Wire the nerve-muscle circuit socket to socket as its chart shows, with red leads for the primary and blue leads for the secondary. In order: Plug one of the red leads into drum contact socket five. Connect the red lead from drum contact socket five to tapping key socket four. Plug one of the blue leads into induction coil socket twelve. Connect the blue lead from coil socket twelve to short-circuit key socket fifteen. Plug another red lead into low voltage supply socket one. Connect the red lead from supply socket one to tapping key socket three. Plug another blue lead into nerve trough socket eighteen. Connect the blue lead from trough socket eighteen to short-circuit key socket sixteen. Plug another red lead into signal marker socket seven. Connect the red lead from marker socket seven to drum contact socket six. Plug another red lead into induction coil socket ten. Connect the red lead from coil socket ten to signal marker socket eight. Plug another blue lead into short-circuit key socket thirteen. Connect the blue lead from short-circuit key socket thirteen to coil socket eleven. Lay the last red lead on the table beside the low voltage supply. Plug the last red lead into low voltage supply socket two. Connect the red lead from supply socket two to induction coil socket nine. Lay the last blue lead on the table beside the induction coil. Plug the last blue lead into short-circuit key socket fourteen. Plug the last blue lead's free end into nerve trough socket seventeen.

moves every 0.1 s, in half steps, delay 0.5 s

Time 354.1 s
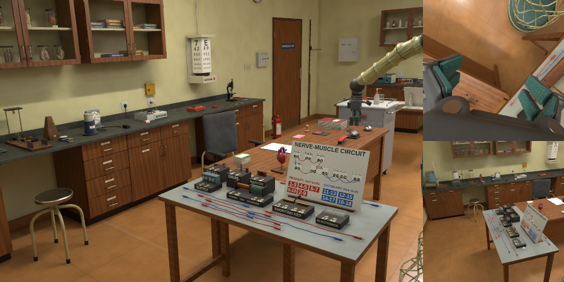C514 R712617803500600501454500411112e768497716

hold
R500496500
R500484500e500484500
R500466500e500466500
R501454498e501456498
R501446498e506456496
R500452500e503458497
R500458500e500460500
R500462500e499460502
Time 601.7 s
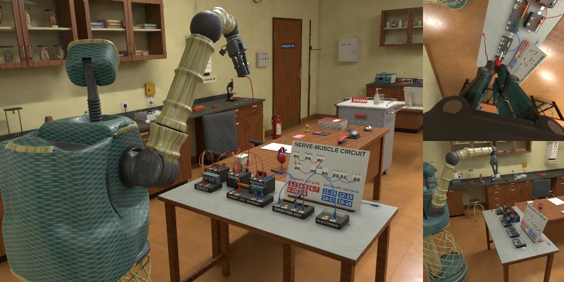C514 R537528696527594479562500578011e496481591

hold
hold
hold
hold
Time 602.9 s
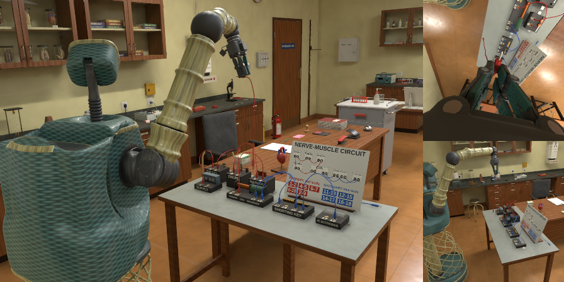C514 R537529697527594479562500578011e496481591

hold
hold
hold
hold
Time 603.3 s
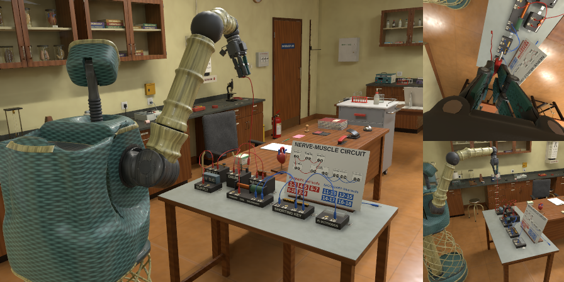C514 R537529697527594479562500578011e496481591

hold
hold
hold
hold
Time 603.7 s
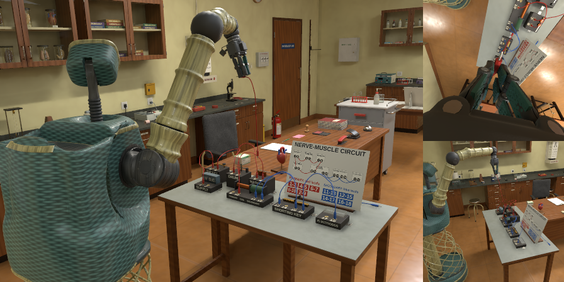C514 R537529697527594479562500578011e496481591

R501498498
R503498499
R506500496
R506500494
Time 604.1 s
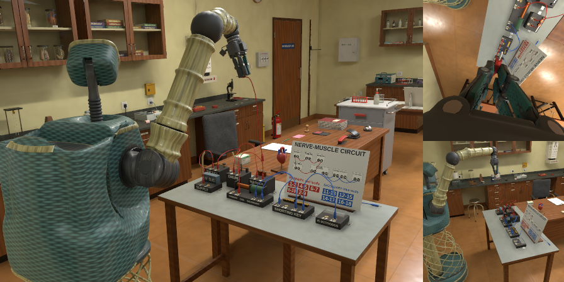C514 R537529697527594479562500578011e496481591

R510502491
R513506487
R511518485500502500500
R513532481
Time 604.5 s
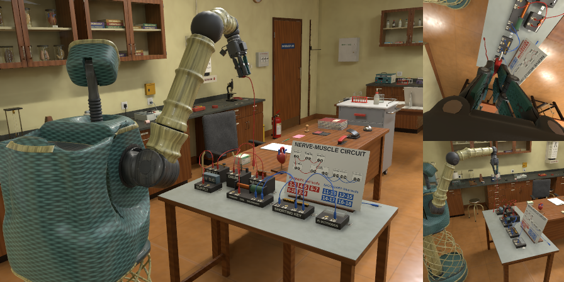C514 R537528696527594479562500578011e496481591

R511548479e518502477
R510560476e522502474
R509570473e521502475
R509576473e520502477
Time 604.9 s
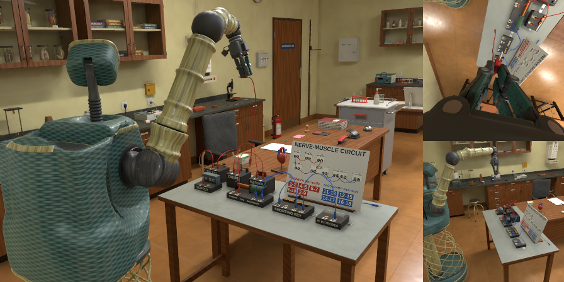C514 R540529694527594479562500578011e497481590

R509578473e522504480
R509580473e521506482
R509580473e520508484
R509580473500502500500e522508486
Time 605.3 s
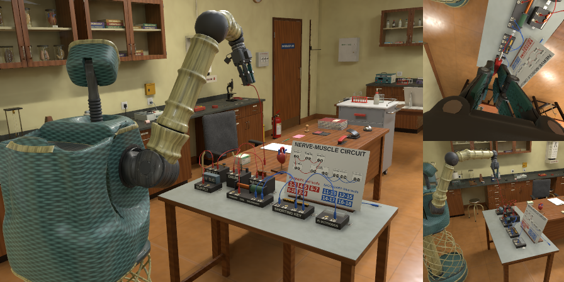C514 R542539690527594478563500578011e501481585

R506580477e520508490
R503578480e518508496
R501574485e516508503
R496568492e513510511
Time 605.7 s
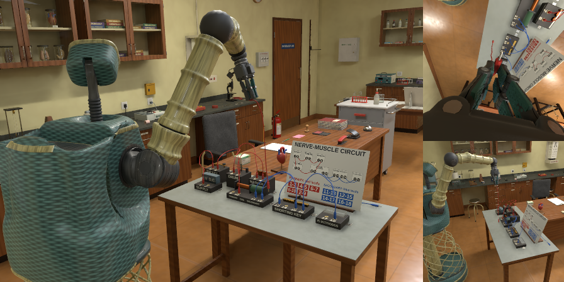C514 R545557684526594478563500578011e505482580

R489566502e508510520
R481562513e503510528
R471558522e498510537
R460554531e493510546
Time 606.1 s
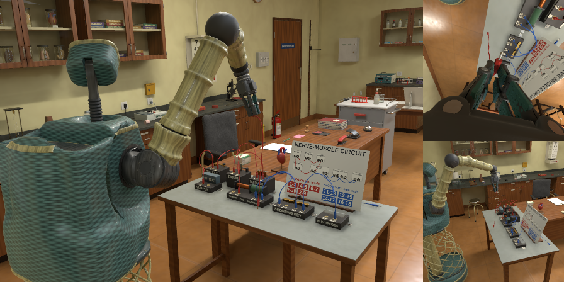C514 R546575678526594478564500577011e509484578

R448548542e486508554
R438544551e478510560
R431542555e474512565
R428542556e471514566
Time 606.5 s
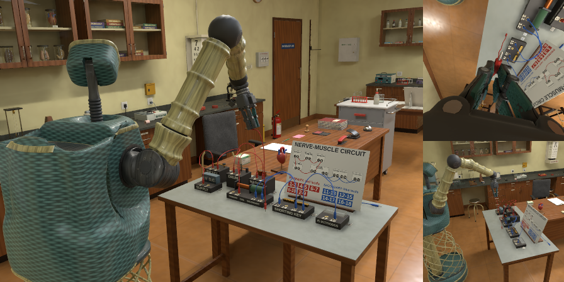C514 R544590678526594478564501577011e511486583

R428544558e471516568
R430548557e470522570
R430552557e470524570
R431556555e470528570
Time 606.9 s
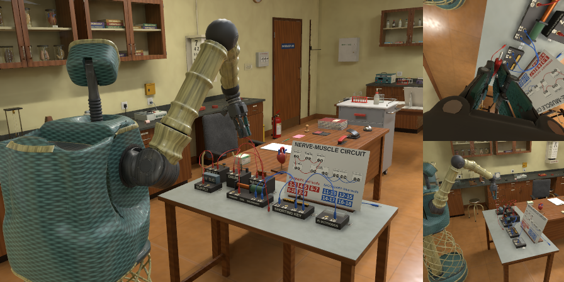C514 R534601687526594478564500577011e508488595

R433560553e468532569
R436564552e468536569
R439566549e471538568
R445568545e472540564
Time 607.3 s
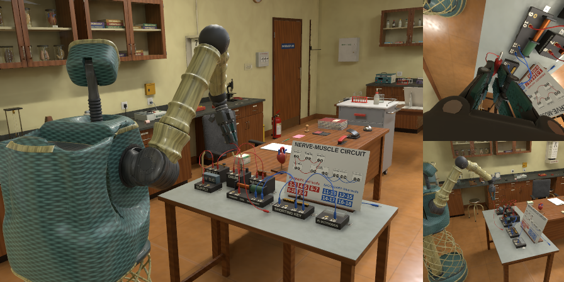C514 R518611700527594477564500577011e501492611

R447572543e472546564
R447578543e470550564
R451582540e471554562
R454584537e473556561
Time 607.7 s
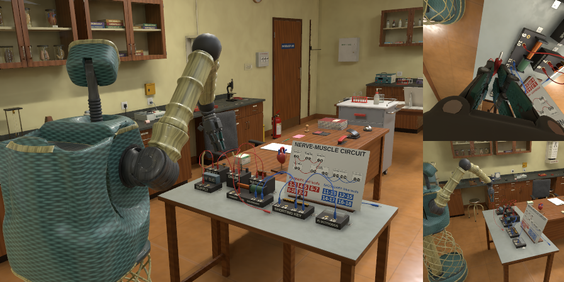C514 R504624712527594478564500577011e494500627

R457586534e476558557
R460590531e475562555
R465592528502500501500e476564551
R470590526e480566548
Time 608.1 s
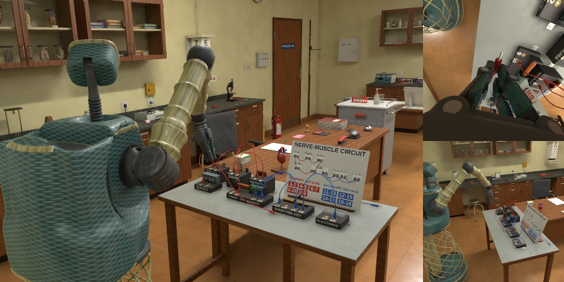C514 R492640722527594477564500577011e487510642

R473592523e480568546
R477594520e481570544
R479586518e483566539
R485576514e488558530
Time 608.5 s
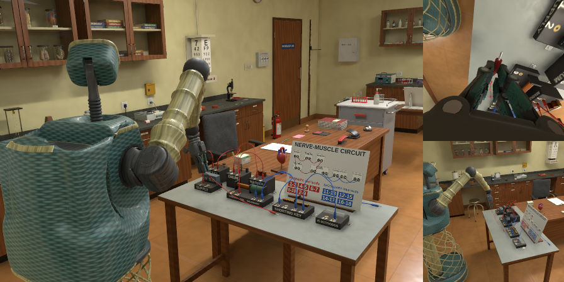C514 R482660730526594478564501577011e481524656

R489562507e490546522
R494546504e495534515
R499530502
R500520500
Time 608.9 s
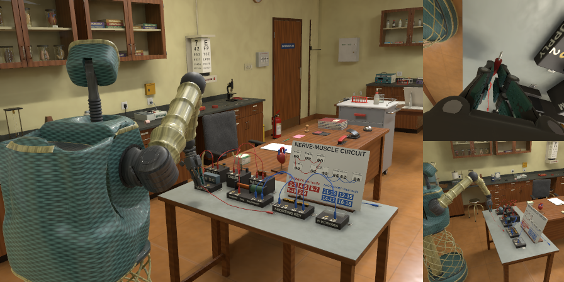C514 R476680735526594477564501577011e477539666

R500510500
R500506500
hold
hold
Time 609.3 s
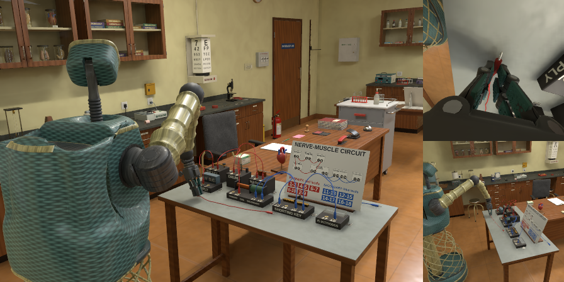C514 R473694737526594478564500577011e475550672

R500504500500500500511
hold
hold
hold
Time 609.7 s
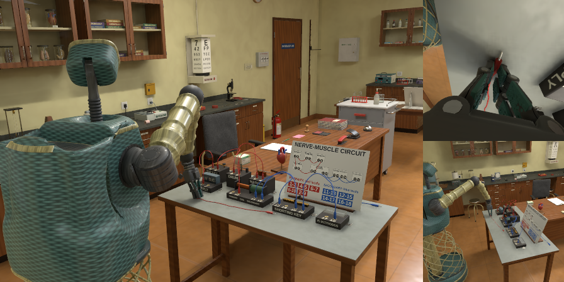C514 R473697737526594478564500577011e474552673

R500500500
R498494499
R500486500503500503500
R500478500508500509500
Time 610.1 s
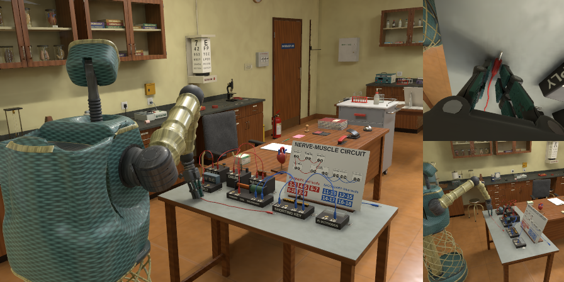C514 R473697737526594479564500577021e475552672

R501476498512500515500
R501482498518500523500
R500486500521500526500e582476464
R502488501522500529500
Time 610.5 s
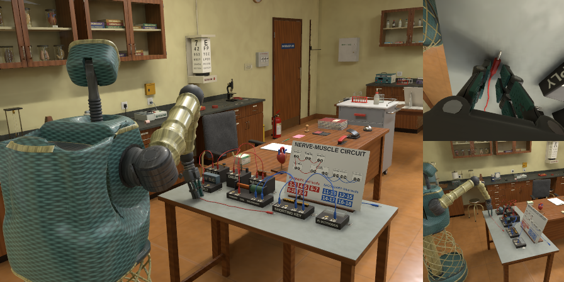C514 R473696737526594479564500577022e474551672

R502490501523500531500
R502490501525500532500
R503492499526500530500
R503494499524500529500
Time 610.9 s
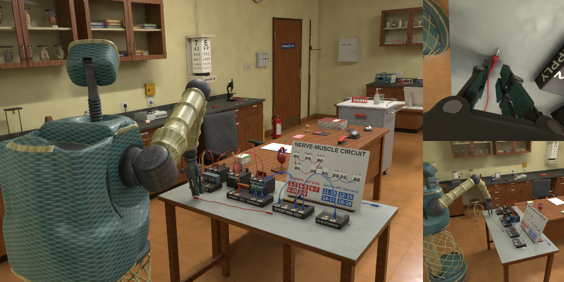C514 R473692737514599489564500577022e482545668

R503496497522500529500
R503496497522500529500e610542444
R505496497524500529500
R504496499525500532500
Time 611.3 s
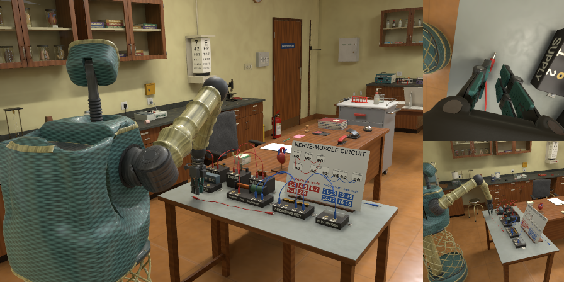C514 R473690737492599507564500577022e502543659

R504498499525500532500
R505498497523500531500
R505498497524500529504
R505500497524500529500
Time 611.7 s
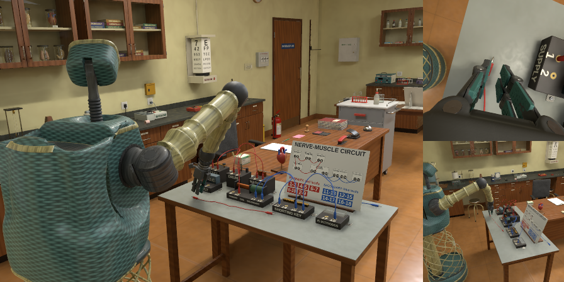C514 R473689737472593524564500577022e522548649

R503502499523500527508
R504506499518500523500e557630433
R502506501513500517503
R503508499509500510500
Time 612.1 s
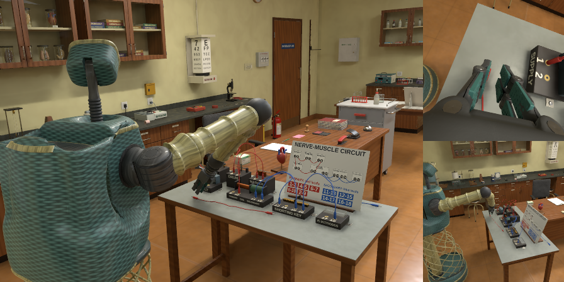C514 R474688737452579539564500577022e545565634

R498506499504500506500
R498502499
hold
R500498500502500501500
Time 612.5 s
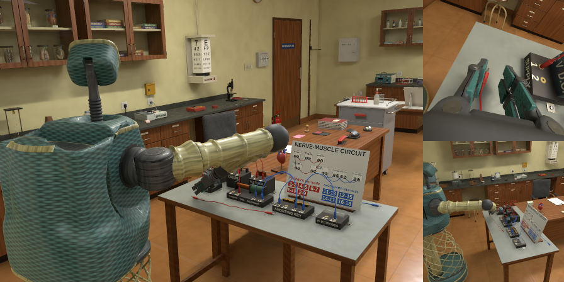C514 R474689737440563549564500577035e560590619

hold
hold
hold
R498502499
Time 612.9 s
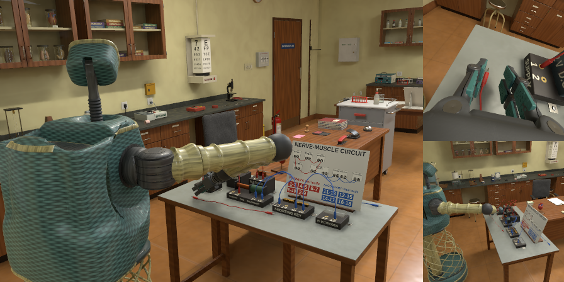C514 R474690737438559551564500577036e563599615

R496502499
R494502498
hold
hold
hold
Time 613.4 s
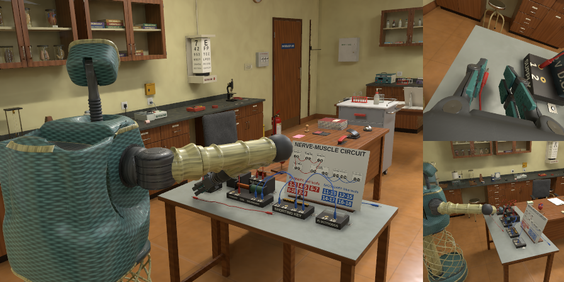C514 R474689737438559552564500577036e563599614

R494504500500504500493
R487510500500506500482
R481516500500508500500
R482520498500508500500
R488520498500506500500
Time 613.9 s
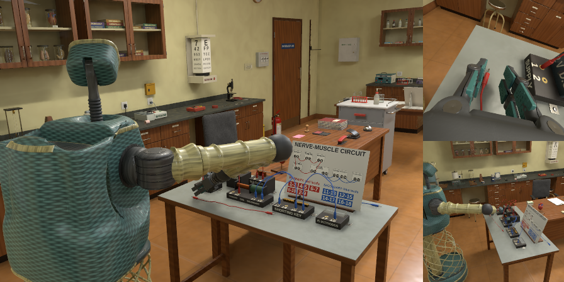C514 R473690736438559552564500577036e563599615

R494520500
R498516499
R500510500
hold
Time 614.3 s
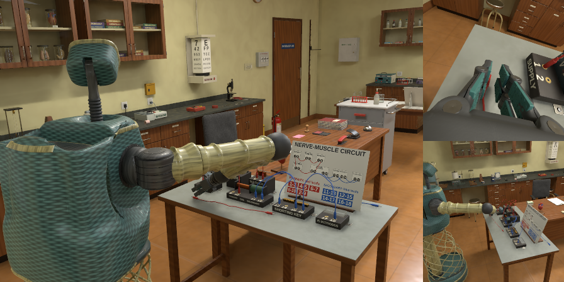C514 R471692736440559554567500575018e562598617

hold
R500504500498500499491
R500504500498500499491
R500504500500500500484
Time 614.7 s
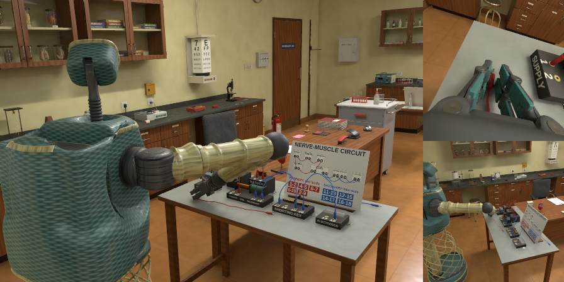C514 R470696736441559555569500573018e560598619

hold
hold
R498498499
R498488499498500499500
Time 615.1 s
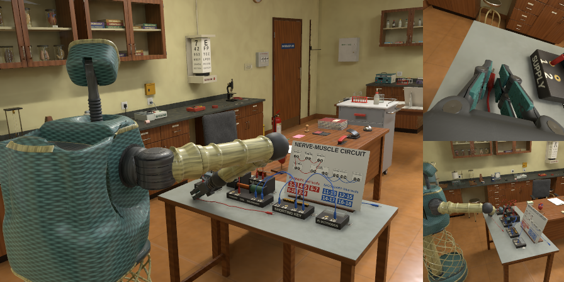C514 R470696736441559556569500573016e560598619

R496472501499498497500
R489460502497494497500
R477454507494490494500
R465452509491484489500e470432538
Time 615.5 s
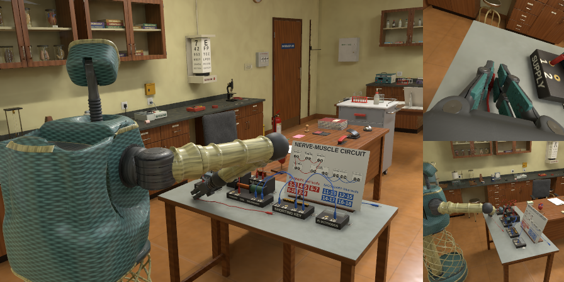C514 R470696736441558556569500573011e561599619

R453454514489478484500e457430551
R447456514487474481500e446428560
R445458513486474480500e439430562
R444460511487474481500
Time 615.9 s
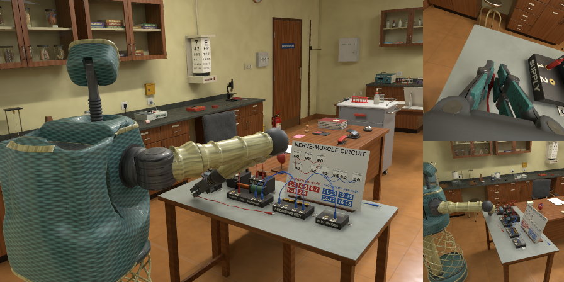C514 R469691736441560554567500574011e560593621

R444458511490474480500
R446456509491474478500
R447456507491474478500
R449454506492474478500e436452540
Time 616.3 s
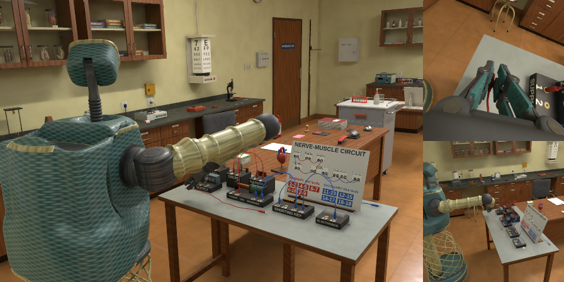C514 R460681739440570540555499583011e551578631

R454452504494474479500e440456535
R457450502494474479500e437452531
R461446502495472477500e433450528
R467444504498472476500e435450523
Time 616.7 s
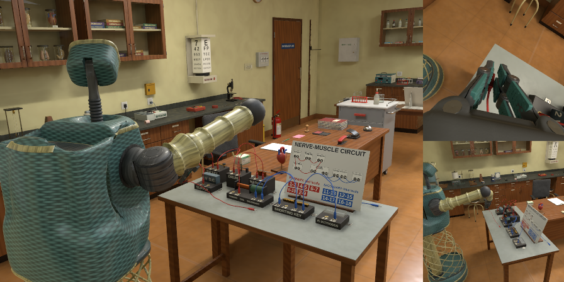C514 R448672741446581522538500593011e537564642

R478442503498474476500e442452516
R491442503499474477500e448454510
R504446506501472477500e456458504
R518448510502472475500e461462502
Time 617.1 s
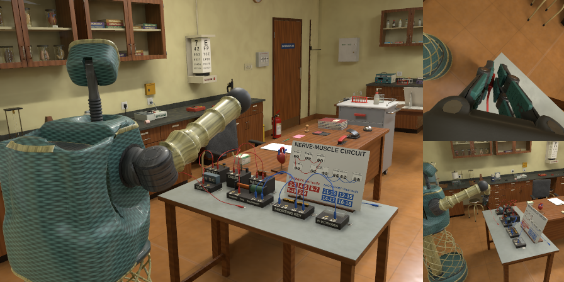C514 R438662742457590508519500598011e524553650

R530458512502472475500
R541466516504472476500
R547478516506474477500
R553486518508474477500
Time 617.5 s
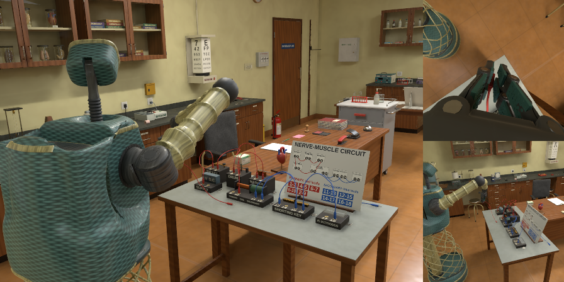C514 R433649743473596500498500600011e511543654

R556498521510474478500e494490498
R556508521510472478500
R557520519510472478500
R555526519511474479500
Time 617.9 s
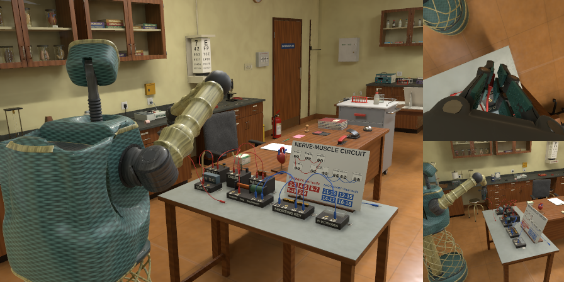C514 R440640746490600497476500597011e504535653

R551530519513474481500
R549536519515474482500e504504499
R547546516515474482500e504506499
R545550515517474482500e501504503
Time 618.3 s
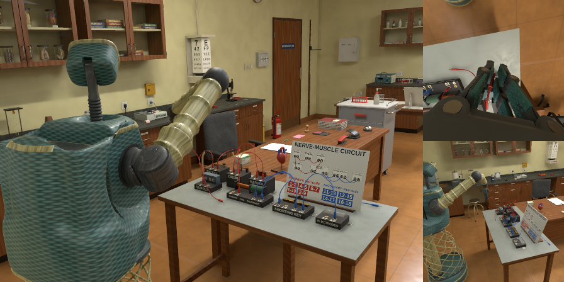C514 R452639750507600503457500590011e503532653

R541552516517474482500e499504504
R538556513518474485500e498506506
R536560512520474486500e496506505
R536560512519474487500e495510509
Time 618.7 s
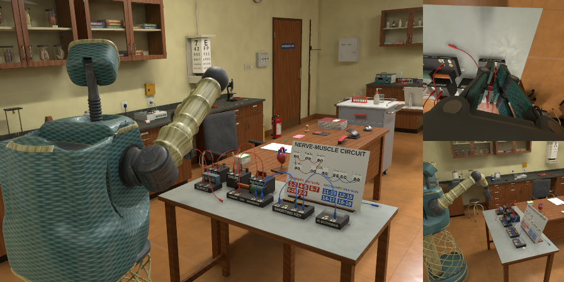C514 R463645754520597514440500580011e502532653

R532562513518476489500e496518511
R529560514518478489500e499524515
R523554512513482492500e504528514
R515544511508488496500e506528513
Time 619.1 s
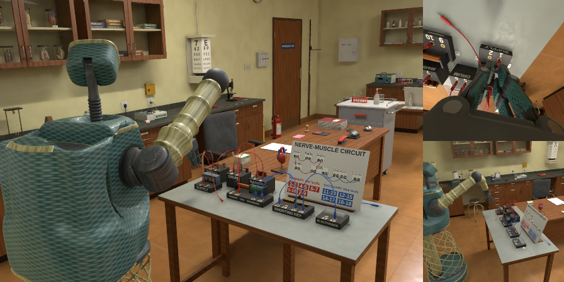C514 R473656758527591530425501567011e502534654

R509528510505494497500
R504516508
hold
R500502500
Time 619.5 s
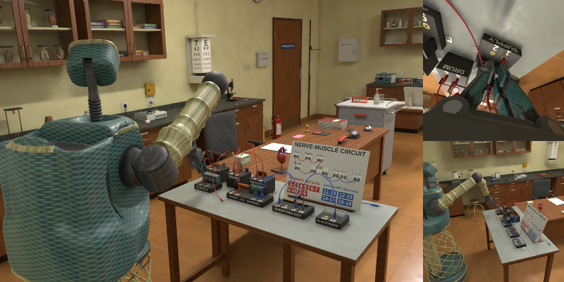C514 R481669761529583547414500552011e502537656

hold
hold
hold
hold
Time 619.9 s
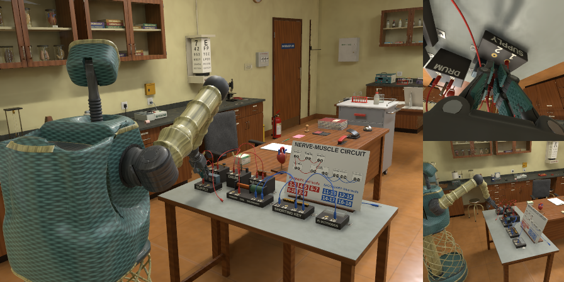C514 R483676763528581552412500547011e502542658

R500498500
R502498501
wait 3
R501508498
R503520499
R506532500
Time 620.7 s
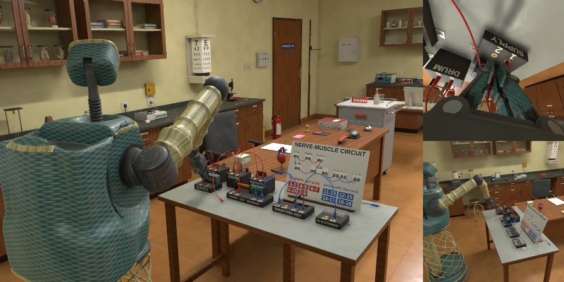C514 R483676763528581552412500547011e502542658

R506538500501500498500
R504534499
R502524501
R500518500
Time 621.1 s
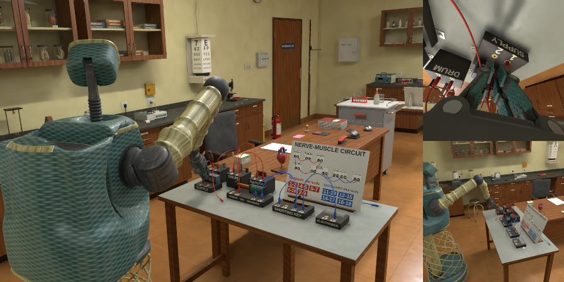C514 R484677763528581552412500547011e502542658

R498514499
R500510500
R501506498
hold
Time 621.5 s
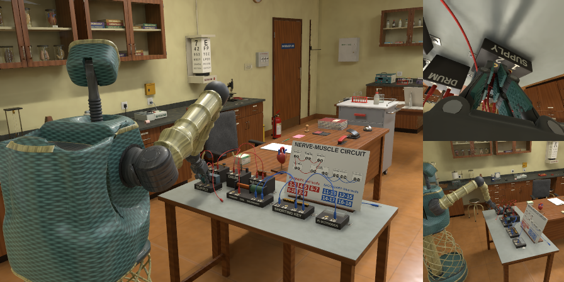C514 R485685763528581552412501547011e503548661

hold
R501502498493500502500
R501502498488500504500
R501502498482500509500
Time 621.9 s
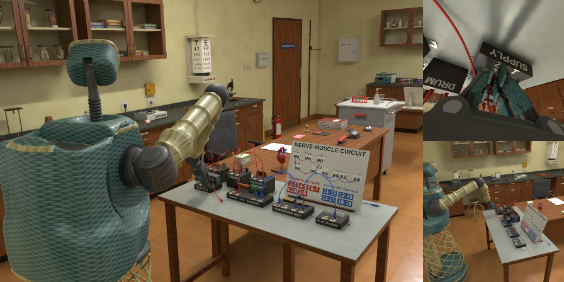C514 R485687763528580552412501547011e503550662

R501502498477500511500
R501502498475500513500
R501502498475500513500
R501504498475500513500
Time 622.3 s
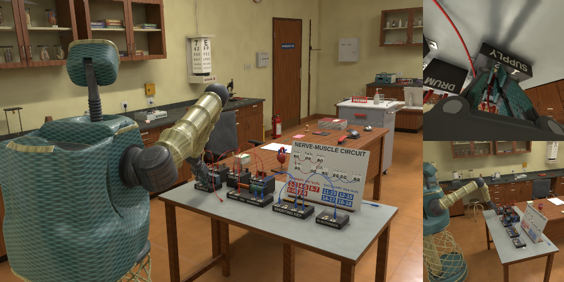C514 R485687763527582550411501546011e503550662

R503506499477500511500
R501516498487500508500e526536498
R501524498e511528504
R501528498e502522507
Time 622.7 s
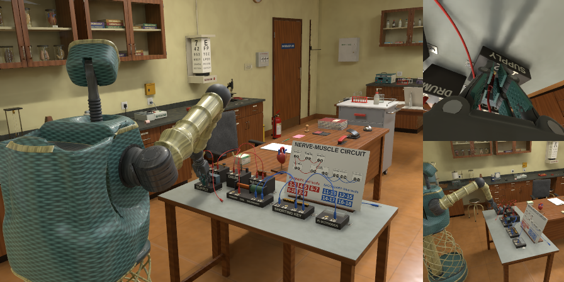C514 R485687763520591537411501546011e504551661

R503528499
R503522499
R501520496
hold
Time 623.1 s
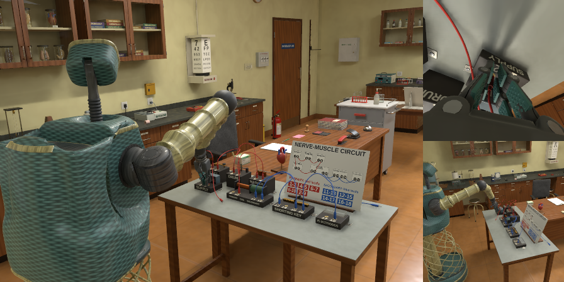C514 R485687764514595526411500546011e511558660

hold
R501508496
R501498496
R501496496
